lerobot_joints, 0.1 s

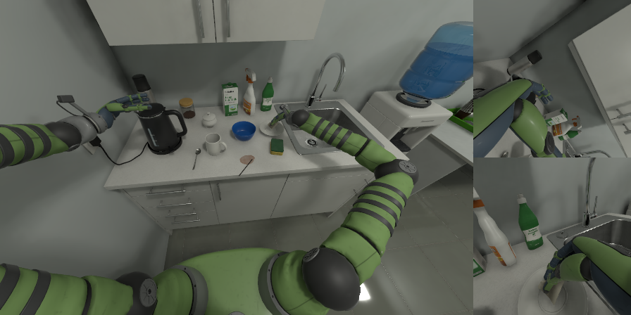R joints -123 -65 -97 100 -124 54 107, 791 -306 54, 45 46 -77, 76 -65 5, 6, tips 15 32 146, 23 50 143, 6 55 143. L joints 17 -2 0 121 97 40 -35, 606 257 325, 40 -91 -4, -89 -40 20, 118, tips 15 27 141, 23 -110 144, 6 -110 144. Torso joints 418. Camera 51 -9 619, 66 -7 -75, -11 -99 0
{"right_j1.pos": -122.9, "right_j2.pos": -65.3, "right_j3.pos": -97.5, "right_j4.pos": 99.6, "right_j5.pos": -123.9, "right_j6.pos": 53.7, "right_j7.pos": 106.6, "right_grip.pos": 5, "right_thumb_x.pos": 14.9, "right_thumb_y.pos": 31.6, "right_thumb_z.pos": 146.3, "right_index_x.pos": 22.8, "right_index_y.pos": 49.8, "right_index_z.pos": 143.2, "right_middle_x.pos": 6.4, "right_middle_y.pos": 54.6, "right_middle_z.pos": 143.4, "left_j1.pos": 16.6, "left_j2.pos": -2.1, "left_j3.pos": 0.3, "left_j4.pos": 121.3, "left_j5.pos": 97.1, "left_j6.pos": 39.6, "left_j7.pos": -34.7, "left_grip.pos": 100, "left_thumb_x.pos": 15.1, "left_thumb_y.pos": 27.5, "left_thumb_z.pos": 140.9, "left_index_x.pos": 23.2, "left_index_y.pos": -110.2, "left_index_z.pos": 143.8, "left_middle_x.pos": 6.1, "left_middle_y.pos": -110.3, "left_middle_z.pos": 143.7, "t1.pos": 418.0}

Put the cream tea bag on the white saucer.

{"right_j1.pos": -123.5, "right_j2.pos": -67.6, "right_j3.pos": -99.2, "right_j4.pos": 99.2, "right_j5.pos": -127.1, "right_j6.pos": 53.1, "right_j7.pos": 107.9, "right_grip.pos": 4, "right_thumb_x.pos": 15.0, "right_thumb_y.pos": 32.1, "right_thumb_z.pos": 146.3, "right_index_x.pos": 22.5, "right_index_y.pos": 48.8, "right_index_z.pos": 142.6, "right_middle_x.pos": 5.5, "right_middle_y.pos": 55.0, "right_middle_z.pos": 142.5, "left_j1.pos": 16.6, "left_j2.pos": -2.2, "left_j3.pos": 0.3, "left_j4.pos": 121.3, "left_j5.pos": 97.1, "left_j6.pos": 39.6, "left_j7.pos": -34.7, "left_grip.pos": 100, "left_thumb_x.pos": 15.1, "left_thumb_y.pos": 27.5, "left_thumb_z.pos": 140.9, "left_index_x.pos": 23.2, "left_index_y.pos": -110.2, "left_index_z.pos": 143.8, "left_middle_x.pos": 6.1, "left_middle_y.pos": -110.3, "left_middle_z.pos": 143.7, "t1.pos": 418.1}
